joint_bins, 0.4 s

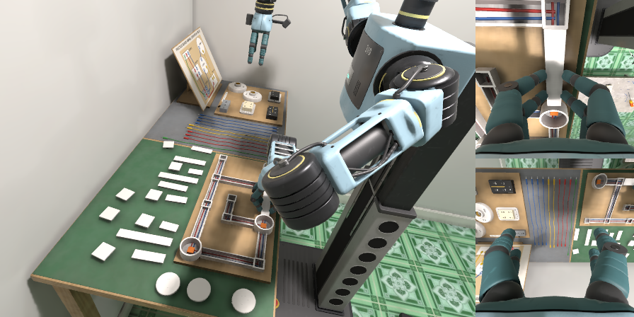R joints -18 128 26 121 -56 75 131, 390 -265 361, 0 0 -100, 0 100 0, 112, tips 19 -66 131, 19 66 131, -19 66 131, -19 -66 131. L joints 63 43 -112 124 -131 70 -88, 275 122 33, 1 0 -100, -100 1 -1, 18, tips 19 17 130, 19 -18 131, -19 -18 130, -19 17 130. Torso joints 813. Base. Camera 340 716 658, 6 -79 -62, -98 -15 10

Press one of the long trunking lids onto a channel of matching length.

126 129 129 126 128 128 127 255 128 128 128 128 128 128 128 128 128 128 128 128 126 126 128 124 128 126 127 7 128 126 126 128 129 127 128 130 127 128 127 127 128 128 128 128
